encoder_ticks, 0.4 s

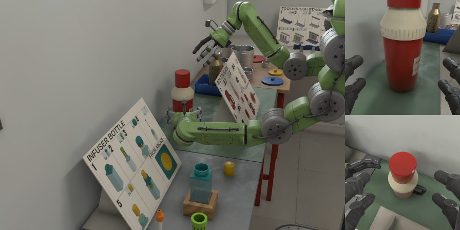R joints -2 -11 79 72 59 -121 115, 601 -105 328, 62 32 -72, 45 -89 0, 87, tips 19 -52 146, 18 52 147, -18 52 147, -18 -52 147. L joints 8 6 36 44 107 -91 25, 629 33 126, 36 -92 -18, -93 -37 0, 110, tips 18 64 147, 18 -63 147, -18 -63 147, -18 63 147. Torso joints 710. Base. Camera 158 1351 815, 33 -83 -45, -93 -36 -2
2027,1921,2943,2868,2718,674,3360,87,19,-52,146,18,52,147,-18,52,147,-18,-52,147,2140,2119,2456,2550,3269,1017,2337,110,18,64,147,18,-63,147,-18,-63,147,-18,63,147,710,0,0,2048

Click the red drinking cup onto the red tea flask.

done
